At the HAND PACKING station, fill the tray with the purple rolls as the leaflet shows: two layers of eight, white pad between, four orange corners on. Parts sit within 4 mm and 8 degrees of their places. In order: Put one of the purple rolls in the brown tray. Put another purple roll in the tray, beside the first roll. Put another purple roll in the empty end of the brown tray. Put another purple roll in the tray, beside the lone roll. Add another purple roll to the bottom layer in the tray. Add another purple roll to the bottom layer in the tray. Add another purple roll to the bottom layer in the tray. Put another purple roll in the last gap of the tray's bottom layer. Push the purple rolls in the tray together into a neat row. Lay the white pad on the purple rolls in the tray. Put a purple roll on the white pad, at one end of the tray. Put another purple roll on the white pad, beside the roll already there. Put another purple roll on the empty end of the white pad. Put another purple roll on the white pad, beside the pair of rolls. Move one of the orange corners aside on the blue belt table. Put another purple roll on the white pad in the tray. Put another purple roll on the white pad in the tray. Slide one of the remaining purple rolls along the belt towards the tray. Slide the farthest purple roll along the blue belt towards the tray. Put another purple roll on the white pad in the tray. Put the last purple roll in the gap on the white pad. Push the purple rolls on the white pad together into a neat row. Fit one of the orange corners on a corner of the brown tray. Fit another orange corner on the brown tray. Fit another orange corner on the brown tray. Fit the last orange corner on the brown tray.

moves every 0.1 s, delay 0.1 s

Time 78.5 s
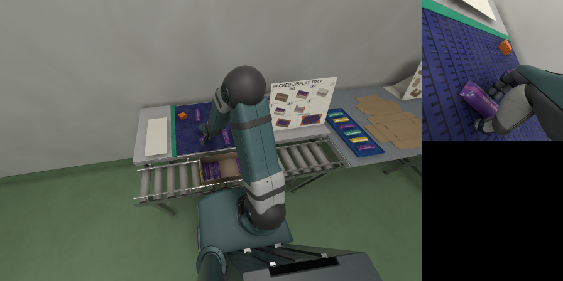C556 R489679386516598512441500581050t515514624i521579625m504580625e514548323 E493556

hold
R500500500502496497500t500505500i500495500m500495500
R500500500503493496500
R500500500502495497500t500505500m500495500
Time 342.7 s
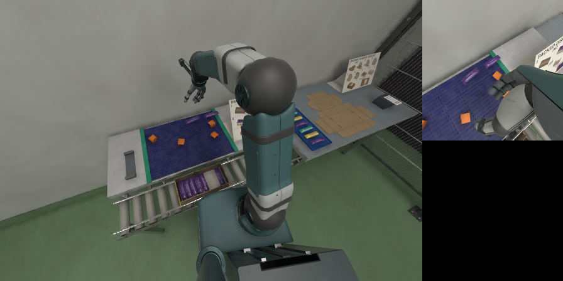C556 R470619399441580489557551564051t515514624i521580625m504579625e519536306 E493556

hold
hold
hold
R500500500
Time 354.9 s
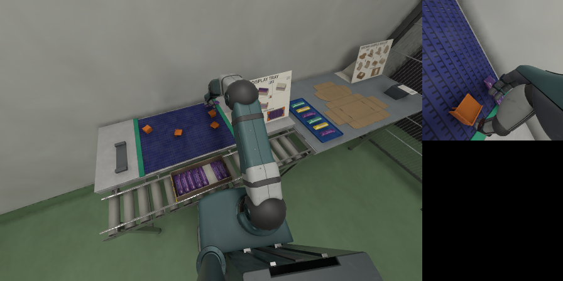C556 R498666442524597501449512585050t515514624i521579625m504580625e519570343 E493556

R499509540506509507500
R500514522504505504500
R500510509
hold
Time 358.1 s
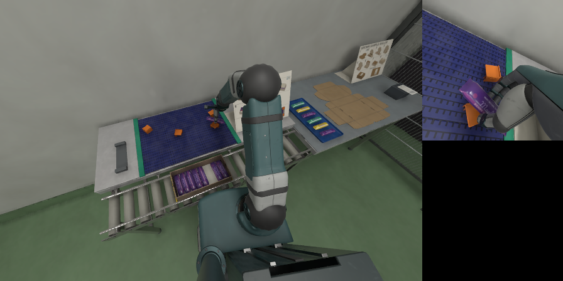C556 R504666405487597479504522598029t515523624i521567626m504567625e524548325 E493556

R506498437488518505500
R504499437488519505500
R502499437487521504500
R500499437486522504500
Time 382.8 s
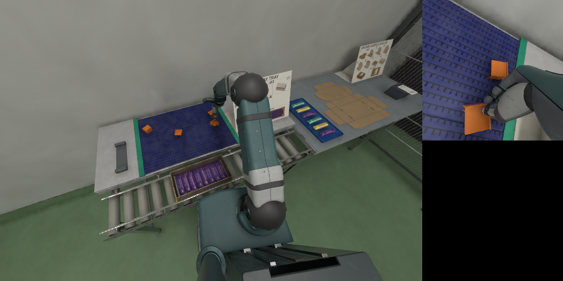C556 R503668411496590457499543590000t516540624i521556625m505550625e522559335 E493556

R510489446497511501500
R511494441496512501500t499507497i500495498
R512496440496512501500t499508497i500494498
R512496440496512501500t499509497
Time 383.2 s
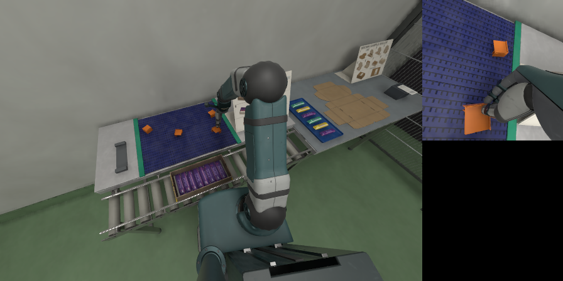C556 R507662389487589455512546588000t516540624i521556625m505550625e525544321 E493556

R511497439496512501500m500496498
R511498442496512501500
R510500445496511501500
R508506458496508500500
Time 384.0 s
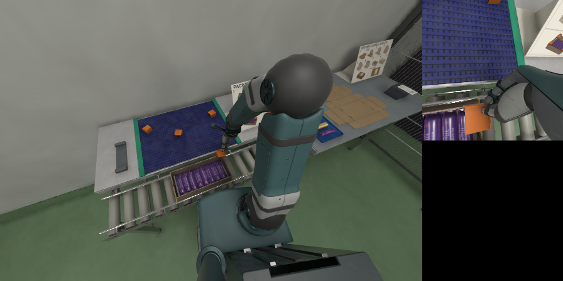C556 R513665352473585454532553579000t516540624i521555625m504550625e529533302 E493556

hold
Rt499506498m500497498
R500500500
hold
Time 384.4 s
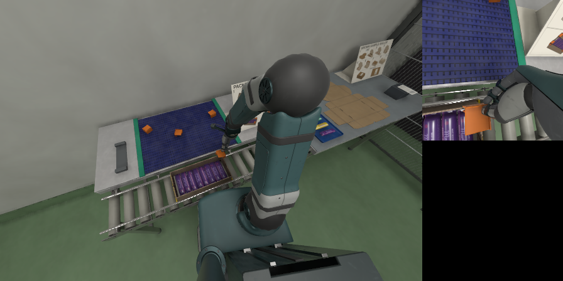C556 R513666352474585454532553578000t515539624i521555625m504550625e529533303 E493556

R500502500501499500500
R499505501502499500500
R499506501503499500500
R500505500503498500500
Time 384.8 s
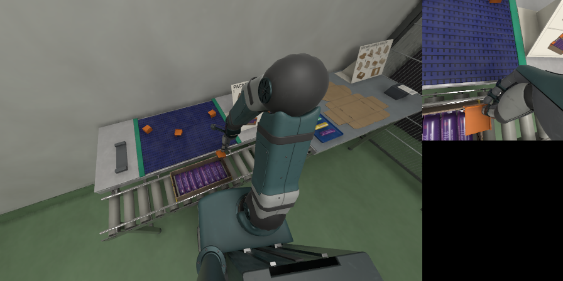C556 R513667352474585455531552579000t515539624i521555625m504550625e529534304 E493556

R500504499
R499503499
R499503498
R499502497
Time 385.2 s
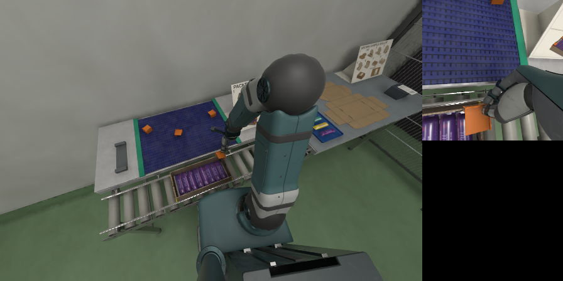C556 R512669352474586456530550581000t515539624i521555625m504550625e528534305 E493556

R499501497500499500500
R499501498
R499502499
R500504500
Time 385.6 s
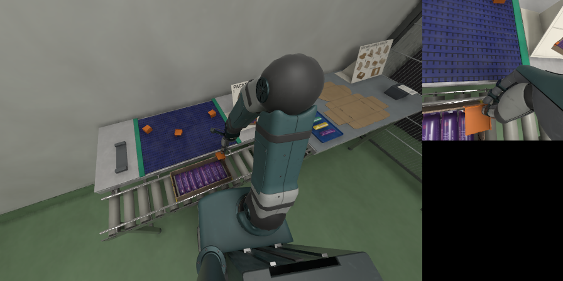C556 R512669351475586456529550582000t515539624i521555625m504550625e528534305 E493556

R500505500
R500506500
R500506501
R499505501
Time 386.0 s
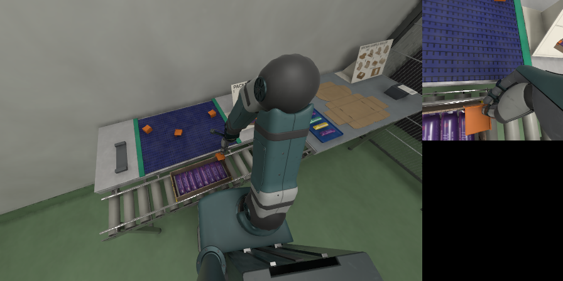C556 R512672351475586456529550581000t515539624i521555625m504550625e528535307 E493556

R499505500
R500505499
R499506499
R499506499
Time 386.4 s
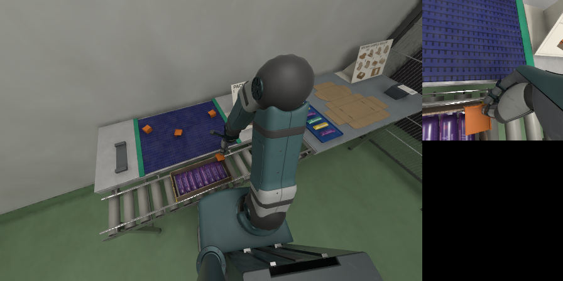C556 R512674351475586456529550581000t515539624i521555625m504550625e527536309 E493556

R499506499t499507498i499496498m500496498
R499505499t500509498
R500500500t500510497
Rt500511497m501498499
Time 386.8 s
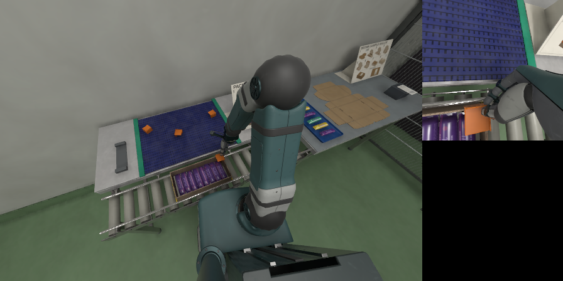C556 R511675352475586456529550582000t515538625i521553624m504549624e527537311 E493556

Ri500497499
hold
hold
hold
R500500500
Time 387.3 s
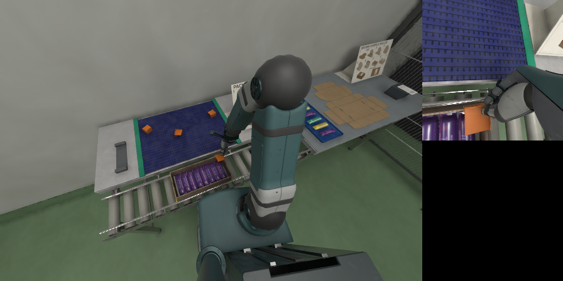C556 R512675351475586456529550582000t516539625i521554624m504550624e527537310 E493556

hold
hold
hold
R500500500
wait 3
Rt499508497
Rt500503499i500499500m500499500
R499501500t500499500i500501500m500501500
Rt500497500i500503500m500503500
Rt500495500i500505500m500506500
R500501499t500491500i500511501m500514501
Rt499491500i500508501m500511501
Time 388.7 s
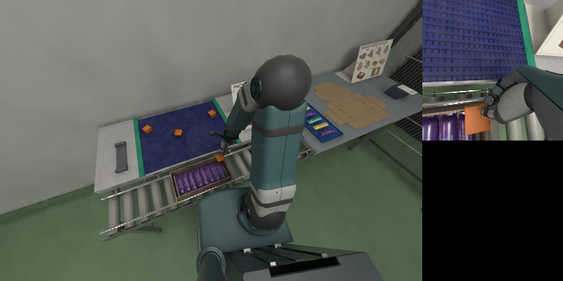C556 R512675351475586456529550582003t516536625i521557624m504552624e527537310 E493556

Rt499496500i500503501
hold
hold
Rt500501500
hold
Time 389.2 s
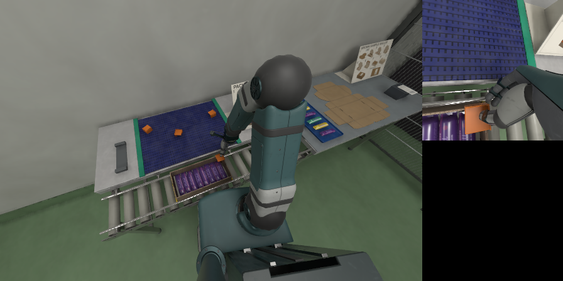C556 R512675351475586456529550582018t515530625i521563625m504563625e527537310 E493556

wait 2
R500498500
R500488500
R498478501500499500500
R487474508500493500500
R473476517501485499500
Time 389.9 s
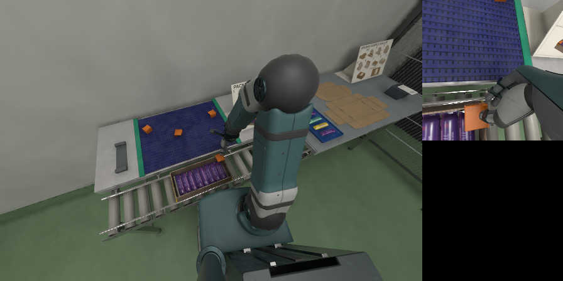C556 R511670351475586456529550582018t515530625i521563625m504563625e528534305 E493556

R459485525501479499500
R451495529501477499500
R448500530502476499500
R446500530502476499500
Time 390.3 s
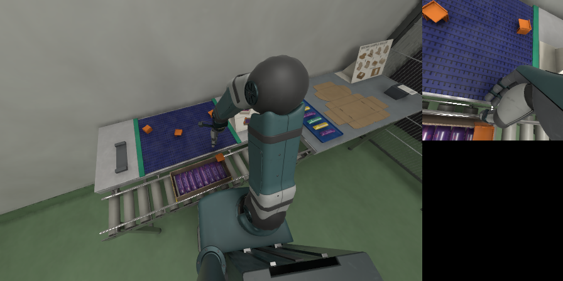C556 R496663361490587452505548587018t515530625i521563625m504563625e522536307 E493556

R446499530502477499500
R446500530503479499500
R447500529503480499500
R447500529503480499500
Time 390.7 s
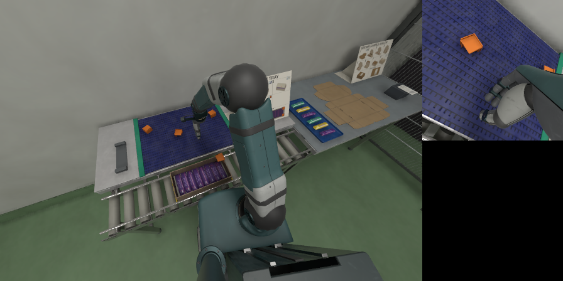C556 R475663375508589454476546585018t515530625i521563625m504563625e511544316 E493556

R447500529503480499500
R448501529503481499500
R451501528503482499500
R455501526503484499500
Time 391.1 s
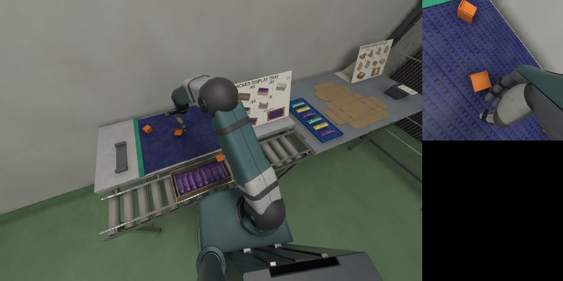C556 R453662388523590462452544576018t515530625i521563625m504563625e499557324 E493556

R469507518503489500500
R484513508502495500500
R495509503
R499503501
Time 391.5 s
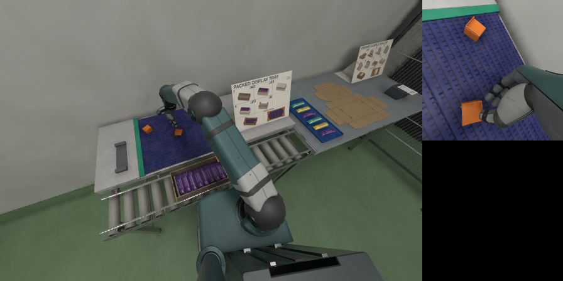C556 R439665396530590469440543568018t515530625i521563625m504563625e491570330 E493556

R500501500
hold
R500502500
R500510500500499500500
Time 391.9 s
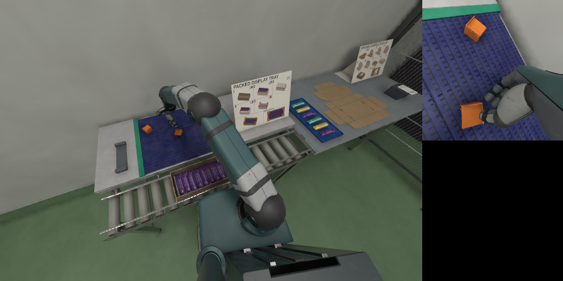C556 R439666397530590469440543568018t515530625i521563625m504563625e491570330 E493556

R501520500
R501523500
R501520499
R500511499
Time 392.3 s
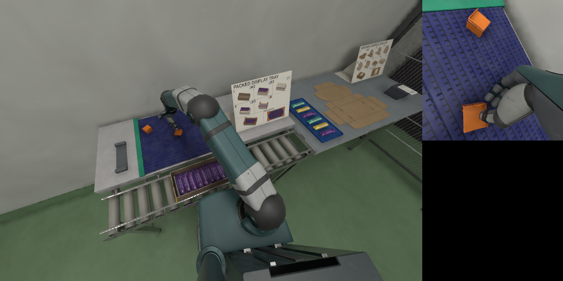C556 R439673396531590470440543567018t515530625i521563625m504563625e490574331 E493556

R500503500
hold
hold
Rt500506500i500495500m500495500
hold
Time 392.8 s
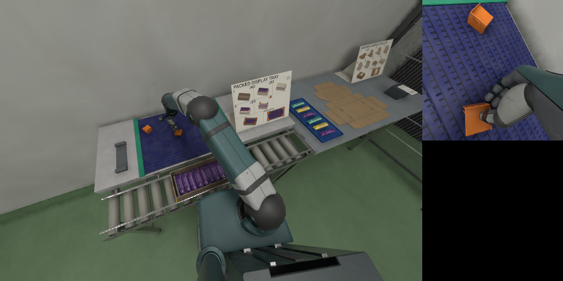C556 R439676396530590470440543567018t515530625i521563625m504563625e489575332 E493556

Rt500507500i500494500m500495500
Rt500508499i500494500m500495500
R500501500500499500500t500508499i500499500m500495500
Rt501509499m500495500
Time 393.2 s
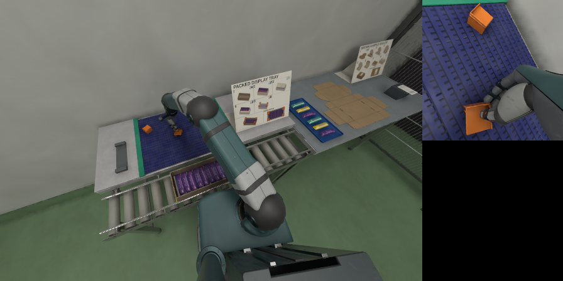C556 R439676397530590470440543567009t515533626i521558626m504557626e489575332 E493556

Rt501509499m500495500
Rt501507497i499493498m500500499
Rt501511496i499491498m500500499
Rt502513495i499489497m500499498
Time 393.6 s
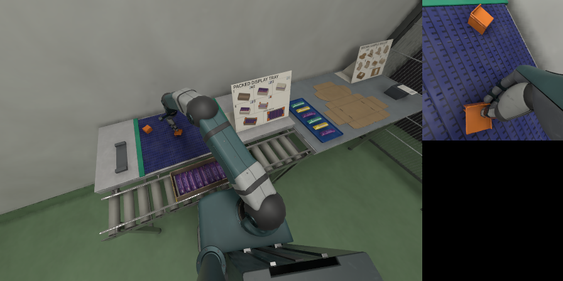C556 R439675397531590470439543567004t515536626i521558626m504552626e489575332 E493556

hold
R501503500t502512496
hold
hold
hold
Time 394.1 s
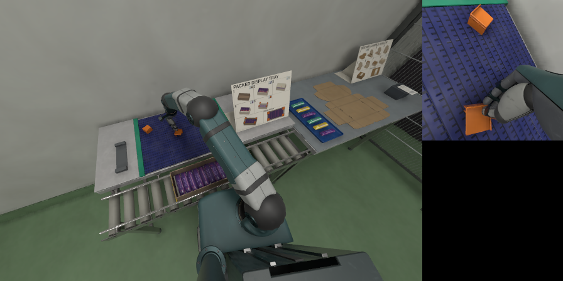C556 R439675397531590470439543567000t514539624i521554625m504552624e489575332 E493556

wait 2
R501502500
R501501500
R501500500
R501497500
R501487500
R500476497
R500472484500498500500
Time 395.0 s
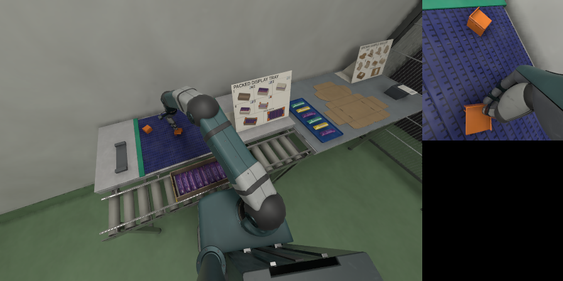C556 R439671396531590470439543567000t515540624i521554626m504553624e490573331 E493556

R500476467499496499500
R499483453499494499500
R499491445498492498500
R499496441498491498500t501509497m500498499
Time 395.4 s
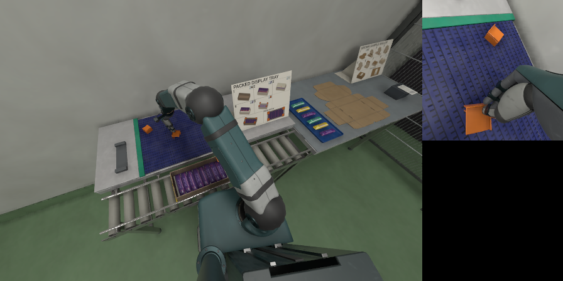C556 R439663381533590472435544562000t515540624i521554626m504553624e492561323 E493556

R499497440498491498500
R499497440497491497500
R499497440497490497500
R499497440498489498500
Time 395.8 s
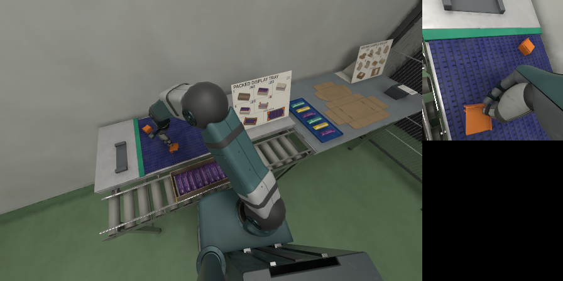C556 R439661355540588474428548551000t514540624i521554626m504553624e492549310 E493556

R499497440498488498500
R498499443498488498500
R498503449498489497500
R499511468499493498500
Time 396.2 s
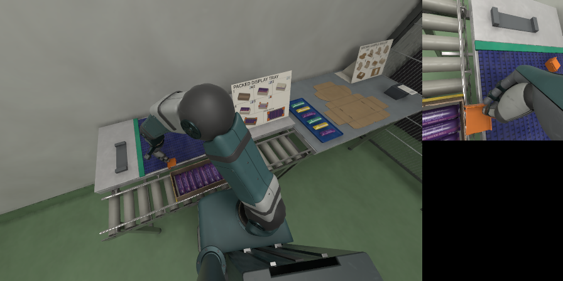C556 R439660330546586481422550537000t514540624i521554626m504552624e494542298 E493556

R499517488
R499514498
hold
hold
